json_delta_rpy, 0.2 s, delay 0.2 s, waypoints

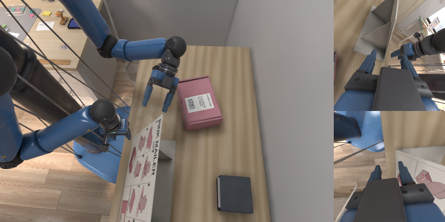R 210 -171 832, 0 0 -100, 100 0 0, 50. L 358 -100 949, -37 -78 -49, -85 8 51, 70. Base. Camera 430 -447 1591, -4 45 -89, 100 -1 -5

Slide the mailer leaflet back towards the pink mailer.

{"right": {"position": {"x": -0.1, "y": 0.1, "z": 0.0}, "rotation": {"roll": 0.2, "pitch": -0.9, "yaw": -0.1}}, "left": {"position": {"x": 2.1, "y": 15.7, "z": 2.0}, "rotation": {"roll": 0.0, "pitch": -0.6, "yaw": 0.2}}, "base": {"forward": 0.0, "left": -0.1, "turn_left": 0.0}}
